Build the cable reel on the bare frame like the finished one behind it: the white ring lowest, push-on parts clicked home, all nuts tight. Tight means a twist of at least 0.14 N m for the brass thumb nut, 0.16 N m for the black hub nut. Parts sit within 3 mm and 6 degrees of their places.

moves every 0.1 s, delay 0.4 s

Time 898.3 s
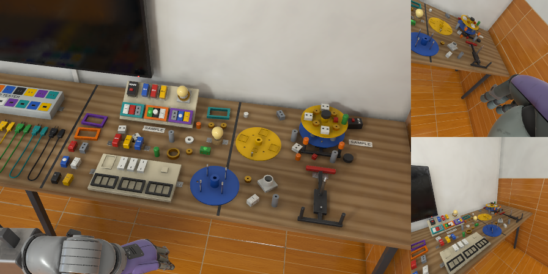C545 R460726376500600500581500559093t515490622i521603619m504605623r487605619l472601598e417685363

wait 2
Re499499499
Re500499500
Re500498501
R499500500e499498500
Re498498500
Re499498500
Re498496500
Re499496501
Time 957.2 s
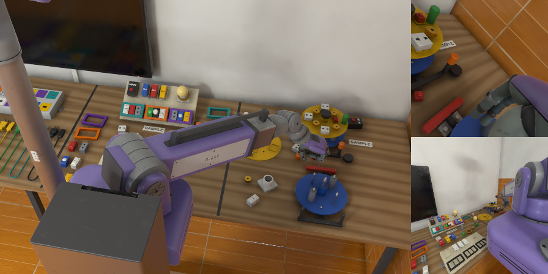C545 R590791515501600501600499507033t515523622i524572623m506572623r491531578l481533570e542734495

R437500531500499501500
R438500530
R437500529500499501500
R436500528
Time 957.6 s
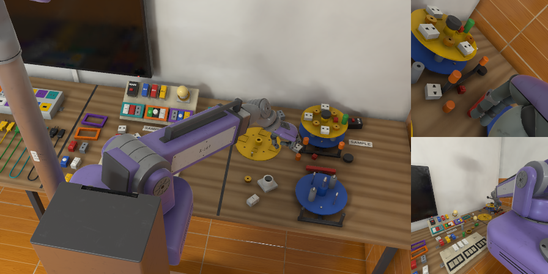C545 R565791531501600501600499508033t515523622i524572623m506572623r491531578l481532571e523734506

R435500526500499501500
R434500525
R434500523
R434500521500499501500
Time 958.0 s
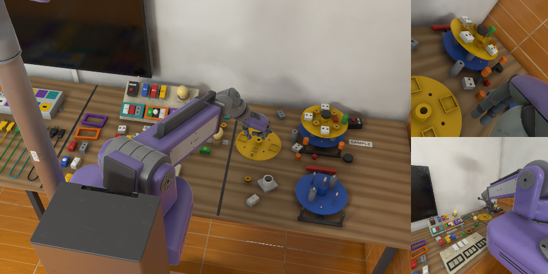C545 R544791542501600500600499508033t515523622i524572623m506572623r491531578l481532571e504734515

R432500519
R431500517500499502500
R431500515500499502500
R431500514
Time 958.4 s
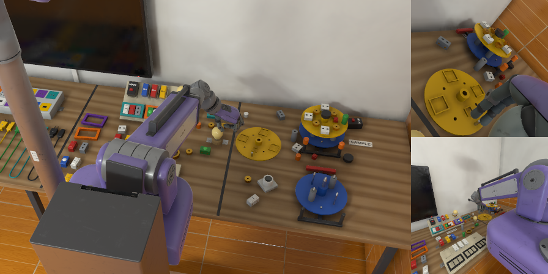C545 R516791553501600500600499509033t515523622i524572623m506572623r491531578l481532571e484734523

R431500513500499501500
R435502511
R446510508499499501500
R461519505499499502500
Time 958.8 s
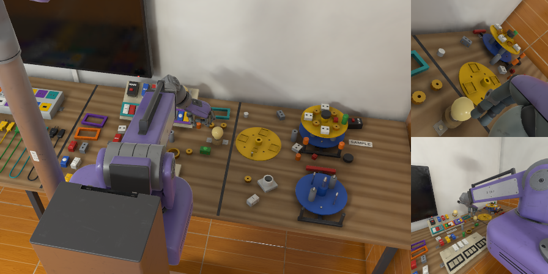C545 R494791559501600500599499510033t515523622i524572623m506572623r491531578l481532571e464734528

R479526503
R492526501
R499517500
hold
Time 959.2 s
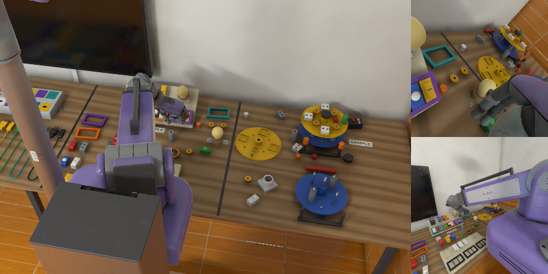C545 R467793564502600500599498511033t515523622i524572623m506572623r491531578l481532571e444735533

hold
R501500499
hold
hold
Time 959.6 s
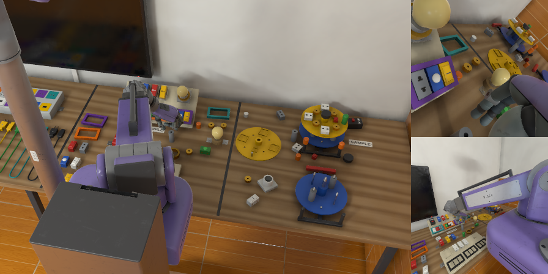C545 R464801565500600500599500512033t515523622i524572623m506572623r491531578l481532571e440742535

R502500499
hold
hold
R501500500
hold
